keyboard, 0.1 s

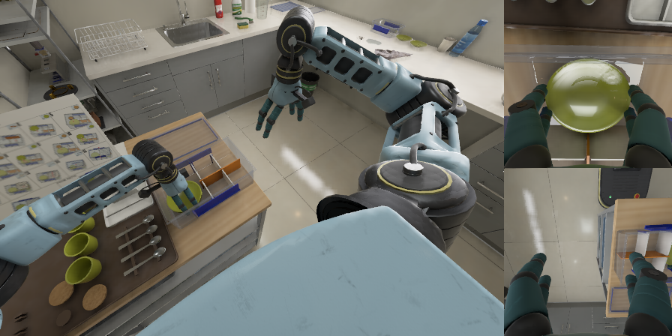R 85 347 399, 0 100 0, -83 0 -55, 112, tips 19 -66 131, 19 66 131, -19 66 131, -19 -66 131. L -238 543 247, 0 100 0, -59 0 81, 110, tips 19 63 132, 19 -63 132, -19 -62 132, -19 63 132. Base. Camera 578, 0 83 55, 100 0 0

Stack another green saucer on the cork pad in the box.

L> x14 thumb 0 5 -1 index 0 -8 -2 middle 0 -9 -2 ring 0 8 -2
